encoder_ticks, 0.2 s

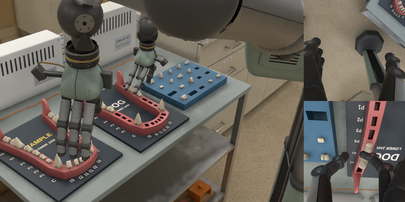R joints 51 65 -80 93 -65 -18 46, 436 -420 97, 0 -3 -100, 40 92 -2, 21, tips 0 -20 145, 23 102 130, 0 18 147, -23 97 134. L joints 133 60 -128 126 -78 17 -119, 425 317 403, 0 0 -100, 0 -100 0, 126, tips 0 76 145, 23 -74 147, 0 -74 147, -23 -74 147. Torso joints 902. Base. Camera 203 929 882, 13 -83 -54, -98 -18 5
2631,2784,1137,3101,1308,1842,2575,21,0,-20,145,23,102,130,0,18,147,-23,97,134,3564,2727,586,3479,1158,2237,691,126,0,76,145,23,-74,147,0,-74,147,-23,-74,147,902,0,0,2048

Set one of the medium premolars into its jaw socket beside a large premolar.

2647,2827,1095,3115,1345,1871,2444,21,0,-20,145,23,102,130,0,18,147,-23,102,130,3564,2726,586,3478,1157,2238,690,126,0,76,145,23,-74,147,0,-74,147,-23,-74,147,901,0,0,2048
